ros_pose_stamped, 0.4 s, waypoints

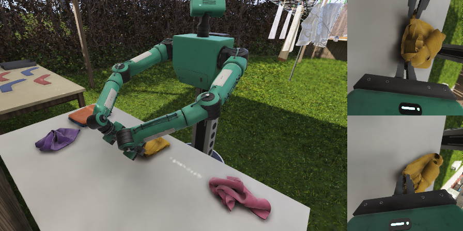R 638 -60 844, -56 21 -80, -82 -1 57, 7. L 640 69 848, -55 -23 -81, -83 -1 56, 7. Base. Camera 1080 630 1461, -67 -55 -49, -65 76 3
right_pose: {position: {x: 0.6376, y: -0.0604, z: 0.8443}, orientation: {x: 0.651, y: -0.692, z: -0.281, w: 0.137}}
right_gripper: {position: 0.0065}
left_pose: {position: {x: 0.6396, y: 0.0693, z: 0.8478}, orientation: {x: 0.697, y: -0.646, z: -0.131, w: 0.283}}
left_gripper: {position: 0.0067}
base: {forward: 0.0000, left: 0.0000, turn_left: 0.000}

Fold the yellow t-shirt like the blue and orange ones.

right_pose: {position: {x: 0.6385, y: -0.0605, z: 0.8435}, orientation: {x: 0.651, y: -0.692, z: -0.282, w: 0.137}}
right_gripper: {position: 0.0066}
left_pose: {position: {x: 0.6406, y: 0.0691, z: 0.8471}, orientation: {x: 0.697, y: -0.645, z: -0.131, w: 0.283}}
left_gripper: {position: 0.0066}
base: {forward: -0.0004, left: 0.0000, turn_left: 0.000}
